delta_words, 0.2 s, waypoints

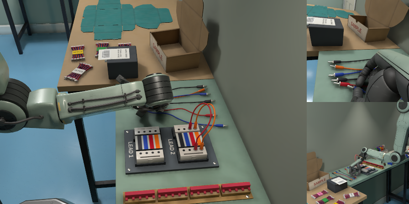R -27 630 725, -36 91 19, 48 0 88, 0, tips 22 44 129, 25 66 130, 8 54 76, -14 51 68. Base. Camera 633, 0 64 77, 100 -1 0

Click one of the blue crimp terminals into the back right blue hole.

R down 3 open 1t501505498i501496498m500499501r500500500 B500500500
